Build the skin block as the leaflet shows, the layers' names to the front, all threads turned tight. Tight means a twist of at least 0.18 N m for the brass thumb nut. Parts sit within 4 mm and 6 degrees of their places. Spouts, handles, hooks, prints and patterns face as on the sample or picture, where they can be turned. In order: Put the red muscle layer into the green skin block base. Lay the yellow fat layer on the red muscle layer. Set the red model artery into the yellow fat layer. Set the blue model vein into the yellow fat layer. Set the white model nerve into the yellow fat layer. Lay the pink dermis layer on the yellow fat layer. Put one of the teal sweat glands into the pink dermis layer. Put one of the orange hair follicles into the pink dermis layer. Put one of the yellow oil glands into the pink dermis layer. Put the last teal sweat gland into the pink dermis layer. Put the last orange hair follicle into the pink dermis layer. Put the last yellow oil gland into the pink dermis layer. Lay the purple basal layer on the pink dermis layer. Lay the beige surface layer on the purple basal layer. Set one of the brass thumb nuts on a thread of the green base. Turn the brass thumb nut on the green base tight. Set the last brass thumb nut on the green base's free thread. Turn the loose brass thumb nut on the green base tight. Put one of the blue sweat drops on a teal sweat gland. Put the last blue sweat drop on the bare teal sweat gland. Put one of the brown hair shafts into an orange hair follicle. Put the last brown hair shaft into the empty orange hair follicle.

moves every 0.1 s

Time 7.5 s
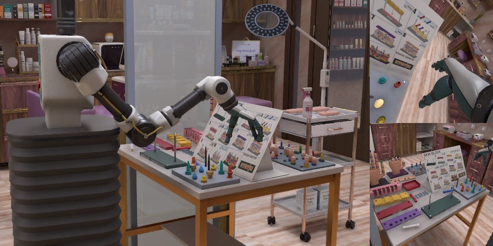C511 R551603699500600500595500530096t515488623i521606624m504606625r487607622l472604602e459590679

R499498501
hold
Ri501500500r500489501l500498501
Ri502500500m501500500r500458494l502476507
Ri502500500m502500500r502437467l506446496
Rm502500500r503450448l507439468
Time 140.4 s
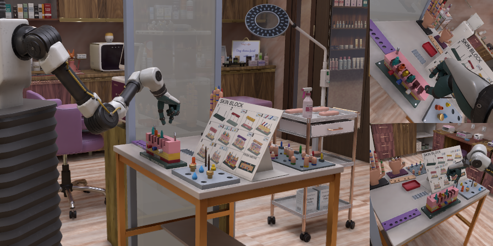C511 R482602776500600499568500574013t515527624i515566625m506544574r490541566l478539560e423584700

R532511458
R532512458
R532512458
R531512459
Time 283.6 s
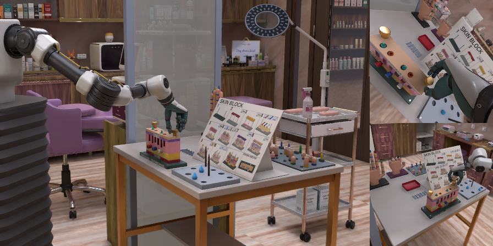C511 R489609771500600499570501571034t515522625i524571625m507572625r490540566l479539560e428557686

R500498502502474500500t500505500i500495500m500495500
R500498501501487500500t500505500i500493500m500494500
Rt500505500i500493500m500494500
R499498500t500499500i500494500m500495500
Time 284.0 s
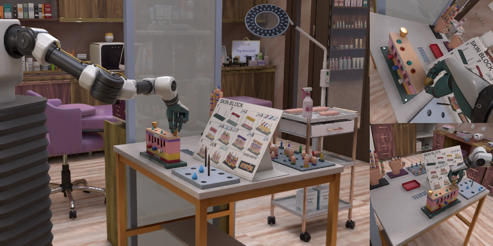C511 R489609771501600500545500589022t515527625i524564626m507565626r490540566l479539560e430553685

R499499500500505500500t500506498i499497498m499497498
R499500500500515500500t501517495i498492497m499493496r500500497l500501498
R499500499500526500500t502528490i498488495m499489494l501500497
R499499499500533500500t503529489i498487495m499487494r500500497l501500497
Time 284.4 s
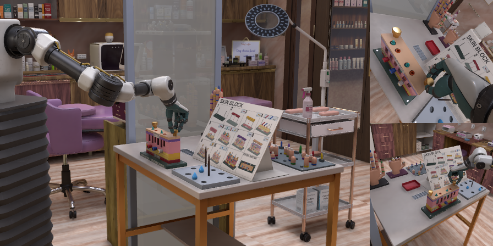C511 R489609771500600500560500580019t514529624i524562625m506564625r490540564l479539558e429556685

R500499499500536500500t505528489i497487495r500500497l501500497
R500498500500536500500t507527490i497486495m500486494r500500497
R500498500499535500500r500500497l500500498
R500498499499533500500t512526490r500500497l500500498
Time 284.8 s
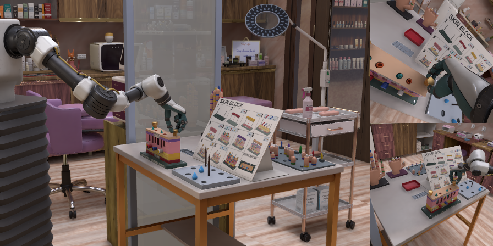C511 R489609772500600500590500543016t507531623i525560625m507564625r490540561l479539555e422569693

R500498498499526500500
R500498498499515499500t518527490i496490496m498484493r500501497l500501498
hold
R499498498500501500500t520527490i496488496m499485494l500501498
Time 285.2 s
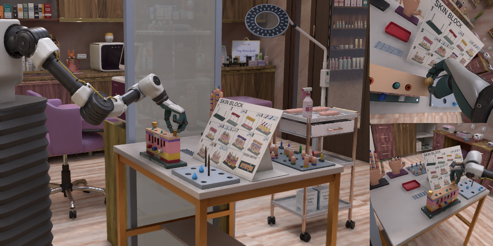C511 R489609771500600500598500520015t507531623i525561625m506562624r491540558l479540552e419574700

Ri496486495m499489496r499501499l500501499
hold
Rt518527489i496484494m499489495r499501499l500501499
hold
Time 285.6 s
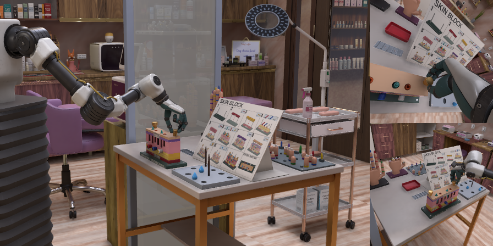C511 R489609771500600500598500521015t508532623i525562625m505561624r490541556l478541551e419574700

R498498501500508500500t519527489r500502499
R499498501500522500500
R499498502500534500500t520527489i496482493
R498498504500540500500i496481493m500495499
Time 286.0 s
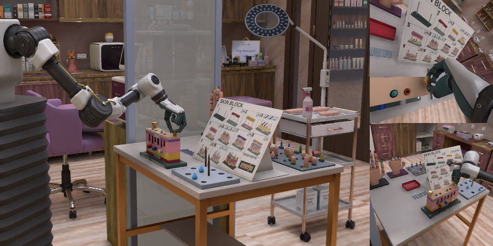C511 R489609769500600500599500489010t510533623i525563626m505554621r490543556l478542551e416578708

R498498506500533500500t518526489i496480492m501500500
R499498507500519500500t518524490i496481493m500498500
Rt507525490i497482494m500495498
hold
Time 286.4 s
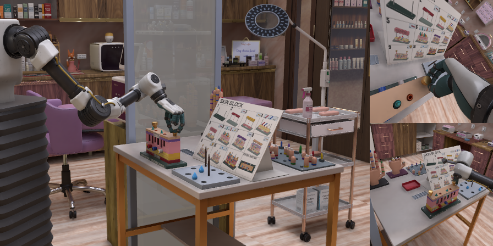C511 R489609769500600499594500466005t508537622i525563626m505551621r490543556l478542551e414580719

hold
R500497507501491500500i496482494
R500496507501484500500t510515495i497487496m500501500r500499502l500499501
R500496507501486500500t509498500i498499498m501512503r500498506l501499503
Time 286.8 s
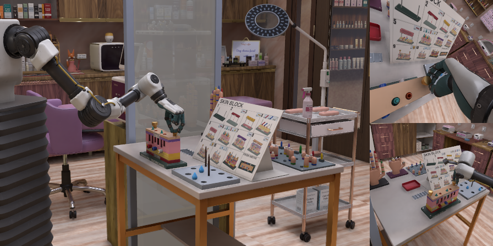C511 R489609769500600499597500475004t507538622i525563626m505551621r490543556l478541551e414580716

Rt508486502i500508499m501519504r500499506l501498507
Rt508484502i500509499m501519503r500499507l500499505
Rt509485502i499509500m500511502r500499505
Rt504492501i499504501l500500502
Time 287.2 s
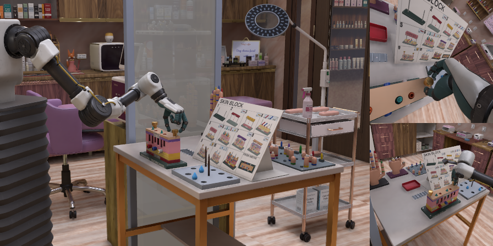C511 R489609772500600500598500481037t516520624i524573625m506572625r490540565l478540557e415580715

Rt500499500i499500500
R499498498
R500498497i500499500l501500501
R500498497t499501500
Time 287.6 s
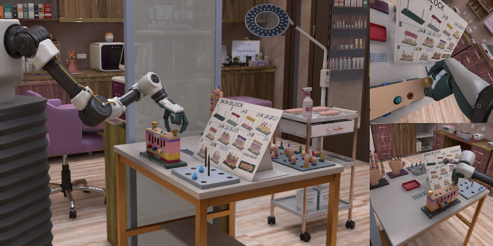C511 R489609770500600500598500481037t515521624i523572625m506573626r490540566l479539559e415579714

hold
Rl500500501
hold
hold
R499488500
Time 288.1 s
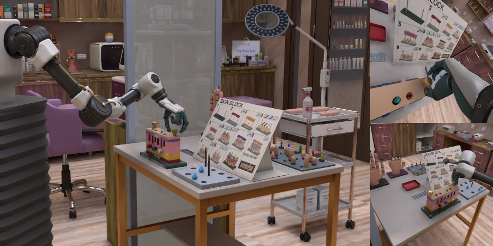C511 R490609770500600500598500481037t515521624i523572626m506573626r490540566l479539560e415579714

R499479499t500503500i500497500m500497500
R500477495500501500500t500506499i500496499m500496499l500500499
R502485488500503500500t500503500i500497500m500497500l500499500
R506498477500506500500t501507499i500496499m500496499r500500499l500500499
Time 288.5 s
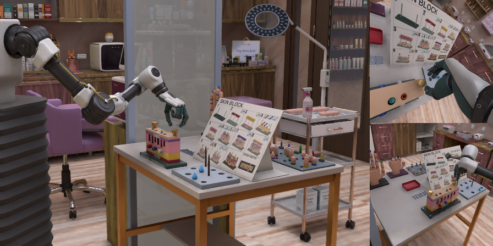C511 R490602767500600500598500478029t515525624i523569625m506569625r490540566l478539559e418577712

R509510467500508500500t500498500i500501500m501500500r500500501l501500500
R512518458500510500500t500498501i500501500m500501500r500500501
R513521453500511500500l500500501
R514522451500512500500
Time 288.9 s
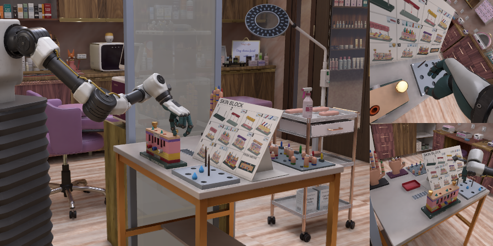C511 R495610750499600500594501465030t515524625i523569625m506569625r490540566l479539560e422571697

R514522452500512500500
R514521452500513500500
R514522451500513500500
R514522452500512500500
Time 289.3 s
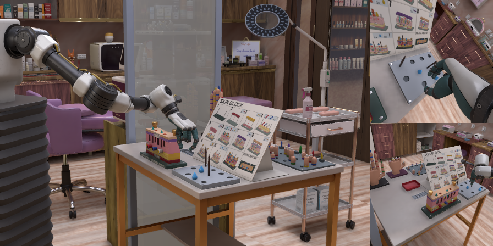C511 R501619731499600501586501449030t515524625i523569625m506570625r490540567l478539560e424562684

R514522452499512500500
R513521453499512500500
R512519456500511499500
R510516464500509499500
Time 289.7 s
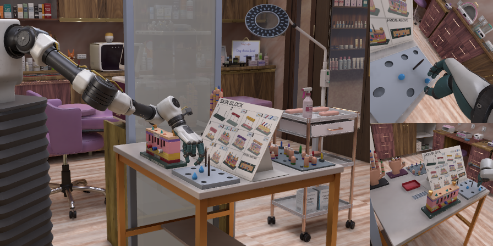C511 R507628712500600501577501436030t515524625i523569625m506570625r490540567l478539560e425558680

R507511474499507500500
R503505487
hold
R499498500500500499500
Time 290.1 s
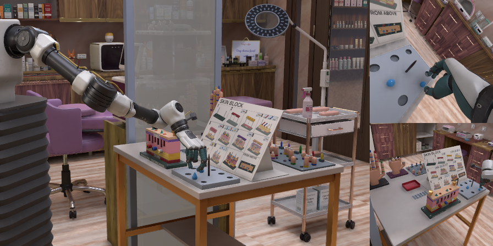C511 R509631707499600500574500433030t515524625i523569625m506570625r490540567l478539560e424559680

hold
hold
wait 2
R498498501
R498498503
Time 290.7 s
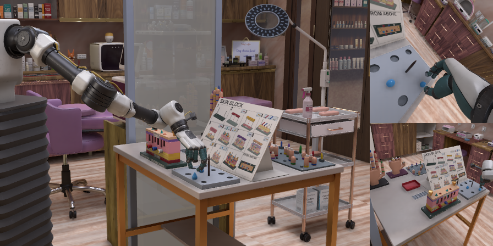C511 R509631707500600500574500432030t515524625i523569625m506570625r490540567l478539560e424559680

R498498503
R498497503
hold
hold
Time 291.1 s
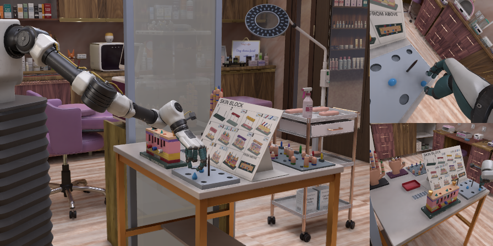C511 R508631708500600500574500432030t515524625i523569625m506570625r490540567l478539560e424559680

R499498500
R499499500
R499507500
R499518500t500505500i500497500m500497500
R498523500t500507500i500496500m500495500
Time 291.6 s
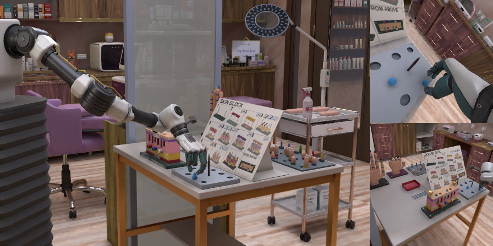C511 R508636708500600500574500432027t515526625i523568625m506568625r490540567l478539560e423563682

R498519501i500496500
R499511501t500505500i500496500m500495500
Rt500505500i500496500m500495500
Rt500505500i500496500m500495500
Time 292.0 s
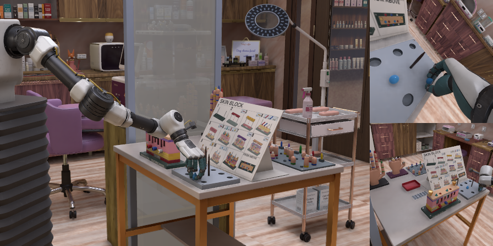C511 R508640708500600500574500433016t515532625i523563625m506562625r490540567l478539560e421568687

Rt500506499i500496500m500495500
Rt500501499i500496500m501500500
Rt500504499i500499500m500499499
Rt500509497i500498499m500497498r500500498l501500499
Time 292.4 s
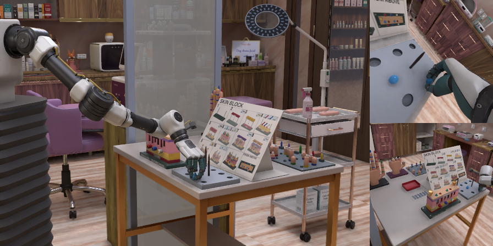C511 R508640708500600500574500433013t515533625i524561626m506561625r490540566l478539560e421568687

R499495500t501514496i499497498m499495498r500500497l501500497
R499485500t501514496i499495498m500494498r500500497
R498476503500499500500t501512497r500500497l501500497
R493472509500498500500t501510497r500500497
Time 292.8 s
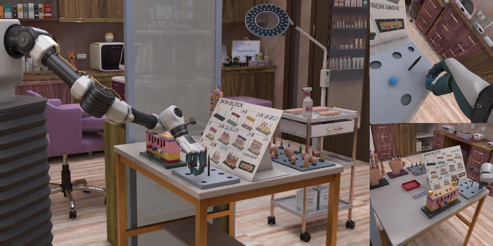C511 R508635708500600500574500433010t516536624i524561625m506561625r490540563l479539556e422564683

R486475517500496500500r500500497l500500498
R478478528500493500500r500500497l500500498
R472481538500490500500
R469482543500489500500r500501497l500501498
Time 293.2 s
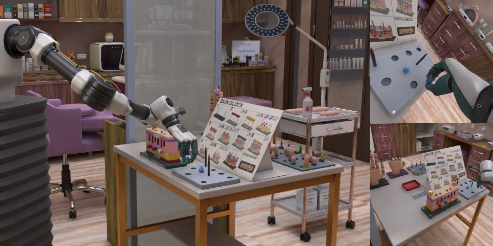C511 R500627720501600500581499441010t516535624i524561625m506560625r490540560l479539554e424558678

R469482544500489501500
R468482545500489501500
R469482546500489501500t499510496r500501498l500501498
R471483546500489500500
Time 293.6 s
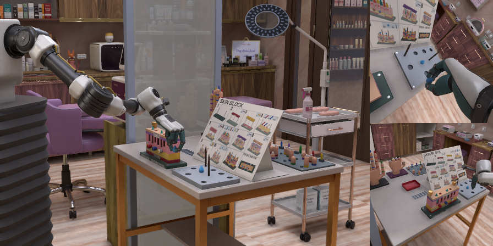C511 R489621736500600500588500452010t516535624i524561625m506560625r490541557l479541552e421564680

R473482547500489500500
R475482548500488500500t499510497r499502499l500501499
R476482549500488500500
R478482549500489500500
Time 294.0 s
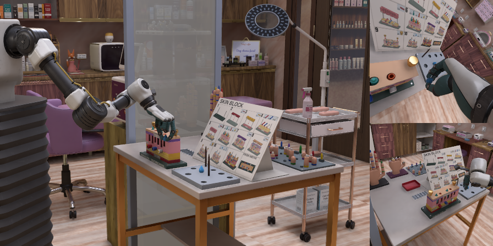C511 R478613757500600500595500469011t515535624i524561625m506560625r490543556l478542551e413578694

R480482550500489500500
R482482551500489500500
R483483551500489500500
R484483551500489500500
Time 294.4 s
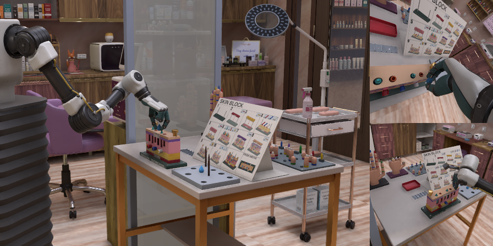C511 R471606778500600499599500484011t515535624i524561625m506560625r490543556l478542551e405586716

R485482552500489500500
R486482552501489500500
R487483549501489500500
R489487542500490500500
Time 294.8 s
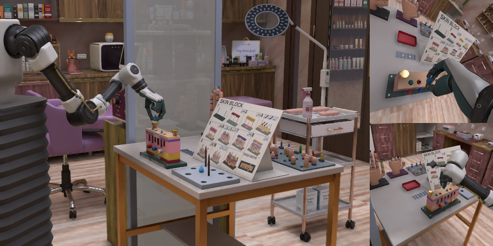C511 R466600798500600500600500499011t515535624i524561625m506560625r490543556l478542551e398586738

R491493533500493500500
R494504520501496500500
R496510509501498500500
R498508502
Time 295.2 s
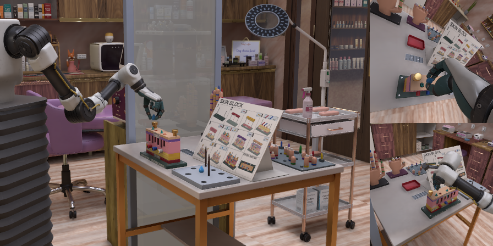C511 R464602806499600500600501505011t515535624i524561625m506560625r490543556l478542551e395584745

hold
hold
Rm499493497
hold
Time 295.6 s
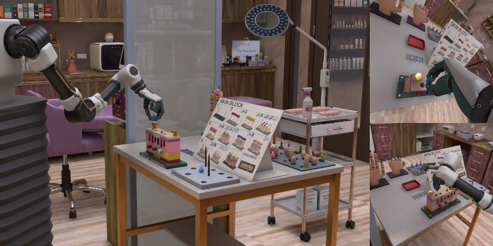C511 R465603806499600500600501505010t515535624i524561625m506560625r490543556l478542551e395585745

hold
R498498499
R498498498
hold
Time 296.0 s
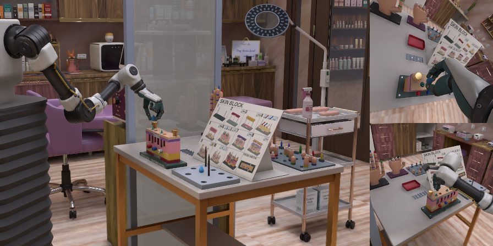C511 R464603805499600500600501505010t515535624i524561625m506560625r490543556l478542551e395585745

R499498499
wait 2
R497505500500500498500
R496511499500500496500
R495515499500500496500
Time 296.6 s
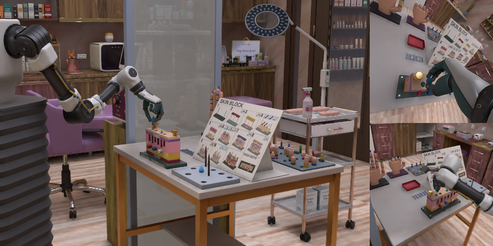C511 R464605805502600500600498504010t515535624i524561625m506560625r490543556l478542551e393586744

R496512499500500496500
R497510500
R499507500
R499504500
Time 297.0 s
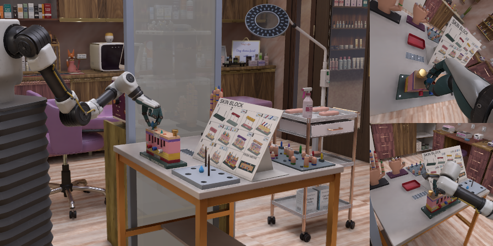C511 R464610805505600500600495504010t515535624i524561625m506560625r490543556l478542551e390588743

hold
hold
hold
R498500499
R499501499t499508498i499496499m500496498
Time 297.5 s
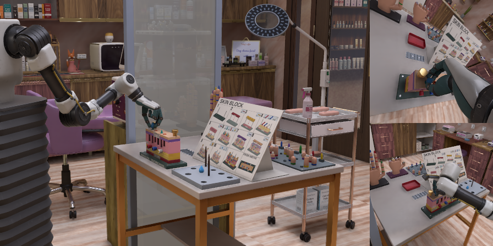C511 R463611805505600500600495504010t515535624i524561625m506560625r490543556l478542551e390588743

R499502500t500503499i500499499m500498499
R499501500t500499500i500501500m500501500
Rt500497500i500504500m500503500
Rt500495500i500505500m500505500
